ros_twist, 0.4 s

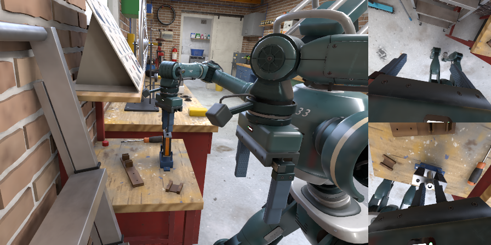R 426 -241 148, 0 0 -100, 48 -88 0, 23. L 320 266 226, 0 0 -100, 0 -100 0, 110. Base. Camera 493 573 444, -15 -94 -32, -99 13 6

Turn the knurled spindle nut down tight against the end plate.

right_twist: {linear: {x: 0.001, y: 0.000, z: -0.002}, angular: {x: 0.00, y: 0.01, z: -0.80}}
right_gripper: {position: 0.000}
left_twist: {linear: {x: 0.000, y: 0.000, z: 0.000}, angular: {x: 0.00, y: 0.00, z: 0.00}}
left_gripper: {position: 0.110}
cmd_vel: {linear: {x: 0.000, y: 0.000}, angular: {z: 0.000}}
